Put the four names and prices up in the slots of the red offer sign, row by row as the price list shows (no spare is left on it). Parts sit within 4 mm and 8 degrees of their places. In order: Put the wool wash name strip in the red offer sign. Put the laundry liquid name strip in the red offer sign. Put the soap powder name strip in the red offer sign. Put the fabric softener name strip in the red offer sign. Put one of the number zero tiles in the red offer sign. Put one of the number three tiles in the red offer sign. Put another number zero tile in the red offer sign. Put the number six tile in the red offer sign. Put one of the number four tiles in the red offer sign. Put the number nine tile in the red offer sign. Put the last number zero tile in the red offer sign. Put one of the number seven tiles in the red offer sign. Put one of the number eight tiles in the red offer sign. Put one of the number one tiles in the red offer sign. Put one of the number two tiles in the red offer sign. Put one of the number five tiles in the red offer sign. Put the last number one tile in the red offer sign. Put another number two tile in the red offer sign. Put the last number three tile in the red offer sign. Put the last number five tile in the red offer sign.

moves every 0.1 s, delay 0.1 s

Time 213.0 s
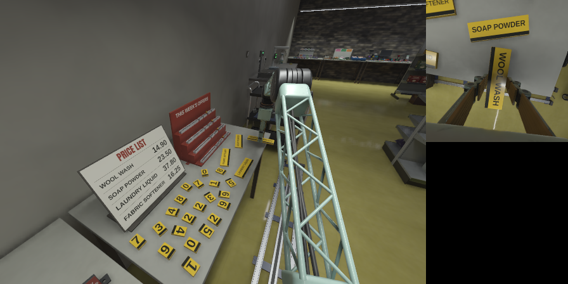C530 R590649517500600501547499588057e569530406 E477532

R506502497499539500500
R506503497500539500500
R507503497500540500500
R506504497500540500500
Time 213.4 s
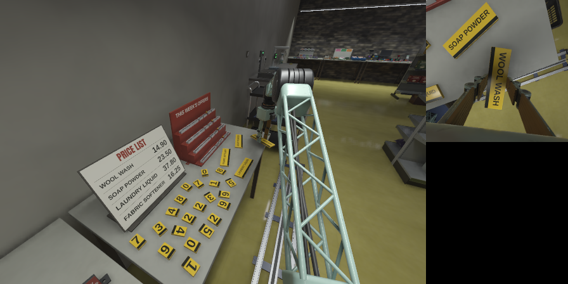C530 R593650516500600500587500549057e571530405 E477532

R506505497500539500500
R505506496500539500500
R506507496500538500500
R505508497500533500500
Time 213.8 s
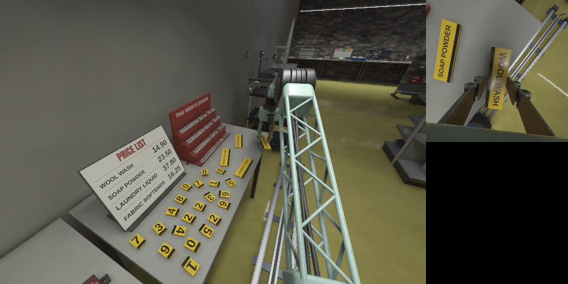C530 R595652514500600500600500493057e572530405 E477532

R504509498500528500500
R503510499500521500500
R502511499500514500500
R501509499500507500500
